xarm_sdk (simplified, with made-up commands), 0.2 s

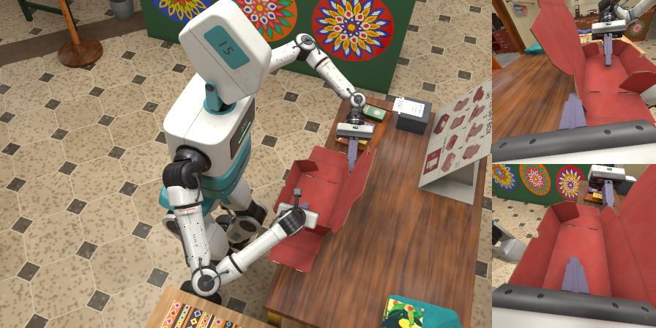R 380 -20 860, 1 73 -68, 100 -1 1, 0. L 490 184 880, 19 -85 -49, -98 -21 0, 0. Base. Camera 544 -918 2233, -25 57 -78, 93 37 -2
right.set_servo_cartesian([380.4, -20.1, 859.6, 179.2, -46.8, 90.2])
right.set_gripper_position(0)
left.set_servo_cartesian([489.6, 184.0, 880.0, -179.6, -60.9, -78.0])
left.set_gripper_position(0)
base.move(0.0, 0.0, 0.0)

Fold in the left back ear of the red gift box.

right.set_servo_cartesian([379.0, -22.5, 845.8, 180.4, -45.1, 89.4])
left.set_servo_cartesian([475.7, 182.0, 885.0, -179.8, -61.0, -77.9])
